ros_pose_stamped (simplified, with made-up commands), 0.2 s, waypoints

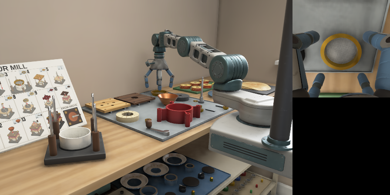R 734 -218 67, 0 0 -100, 70 -71 0, 118, tips 0 -69 157, 68 0 157, 0 68 157, -69 0 157. Base. Camera -277 934 397, 67 -69 -26, -72 -70 0
pose: {position: {x: 0.7336, y: -0.2185, z: 0.0670}, orientation: {x: 0.925, y: 0.381, z: -0.002, w: 0.000}}
gripper: {position: 0.1179}
thumb: {thumb_x: 0.0000, thumb_y: -0.0686, thumb_z: 0.1571}
index: {index_x: 0.0684, index_y: 0.0000, index_z: 0.1573}
middle: {middle_x: 0.0000, middle_y: 0.0683, middle_z: 0.1574}
ring: {ring_x: -0.0686, ring_y: 0.0000, ring_z: 0.1572}
base: {forward: 0.0000, left: 0.0000, turn_left: 0.000}

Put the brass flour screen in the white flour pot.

pose: {position: {x: 0.7334, y: -0.2227, z: 0.0432}, orientation: {x: 0.925, y: 0.381, z: -0.002, w: 0.000}}
gripper: {position: 0.1182}
thumb: {thumb_x: 0.0000, thumb_y: -0.0683, thumb_z: 0.1568}
index: {index_x: 0.0687, index_y: 0.0000, index_z: 0.1573}
middle: {middle_x: 0.0000, middle_y: 0.0688, middle_z: 0.1572}
ring: {ring_x: -0.0688, ring_y: 0.0000, ring_z: 0.1567}
